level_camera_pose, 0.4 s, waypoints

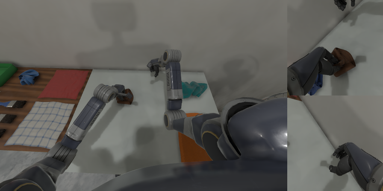R 71 529 527, -1 100 1, -42 -1 91, 36, tips 15 21 124, 21 72 125, 4 73 125, -13 73 122, -28 75 109. L -138 590 368, 0 100 0, -14 0 -99, 3, tips 16 -35 126, 22 -53 127, 4 -53 126, -13 -47 121, -28 -49 109. Base. Head -17 57. Camera 1431, 0 84 54, 100 0 0
R518632382499600501458499591036t500500500i500500500m500500500r500500500l500500500 L465648342500600500486500401003t500500500i500500500m500500500r500500500l500500500 B500500500 E500500

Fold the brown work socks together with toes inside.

Rt500501500 L467650340500600500486500401000t501477492i497514495m500508497l500499500
